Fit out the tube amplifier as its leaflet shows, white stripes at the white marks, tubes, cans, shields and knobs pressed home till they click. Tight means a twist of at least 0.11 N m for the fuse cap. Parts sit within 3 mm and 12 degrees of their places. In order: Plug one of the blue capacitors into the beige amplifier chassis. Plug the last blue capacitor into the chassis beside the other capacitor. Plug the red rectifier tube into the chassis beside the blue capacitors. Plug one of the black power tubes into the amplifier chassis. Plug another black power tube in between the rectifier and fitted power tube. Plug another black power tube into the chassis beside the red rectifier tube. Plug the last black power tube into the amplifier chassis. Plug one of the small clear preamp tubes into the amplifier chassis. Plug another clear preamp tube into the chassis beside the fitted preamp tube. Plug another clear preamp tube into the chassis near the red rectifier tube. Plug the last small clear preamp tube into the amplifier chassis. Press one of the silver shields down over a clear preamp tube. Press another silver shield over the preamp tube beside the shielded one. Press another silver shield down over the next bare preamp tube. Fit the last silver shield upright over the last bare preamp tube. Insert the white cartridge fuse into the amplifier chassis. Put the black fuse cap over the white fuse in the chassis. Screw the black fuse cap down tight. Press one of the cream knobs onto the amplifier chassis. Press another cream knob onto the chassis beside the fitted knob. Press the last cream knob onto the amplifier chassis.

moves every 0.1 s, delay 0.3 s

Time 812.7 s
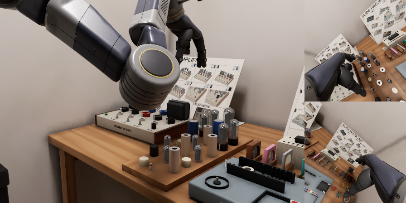C512 R604492375500600500569500573096t515488623i521606624m504606625r487607622l472604602e585489294 L530514451500600500431500427096t515512623i524395624m506394625r490460566l479461560e502513378

hold
hold
hold
hold
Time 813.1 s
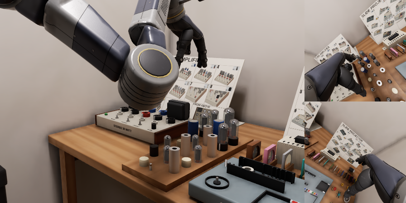C512 R606493375499600500569500572096t515488623i521606624m504606625r487607622l472604602e585489294 L531514451500600500431500428096t515512623i524395624m506394625r490460566l479461560e502513378

L501498501501500499500
L507490503503502496500e504493496
L514479507507503491500e509483491
L520467511510504486500e513474486
